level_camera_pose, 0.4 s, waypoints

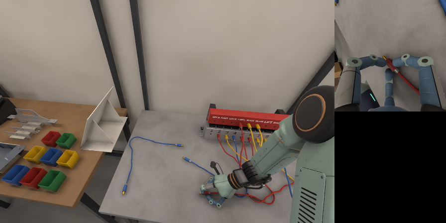R 172 699 225, -62 79 -3, 78 62 3, 17, tips 0 -18 132, 15 6 131, -15 6 131. Base. Camera 1565, 0 66 75, 100 0 0
R543675306438579497578562503017t500500500i500500500m500500500 B500500500

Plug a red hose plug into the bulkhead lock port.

R543674306438578497578562503000t500503499i496501499m504501499
